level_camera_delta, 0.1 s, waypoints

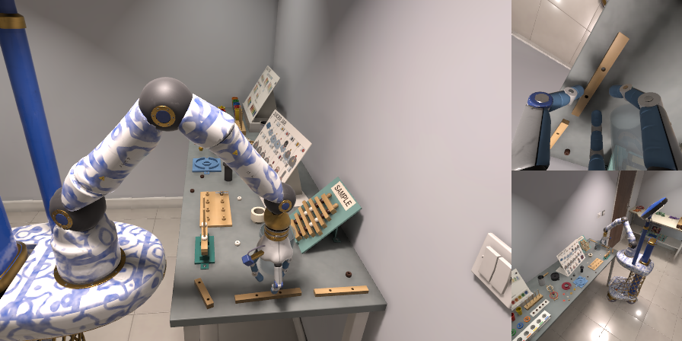R 77 649 655, 0 100 0, -19 0 98, 44, tips 0 -30 146, 26 15 146, -26 15 146. Base. Camera 701, 2 45 89, 100 -5 0

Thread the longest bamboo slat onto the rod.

R495525500500502500496t500503499i496498498m503498499 B500500500
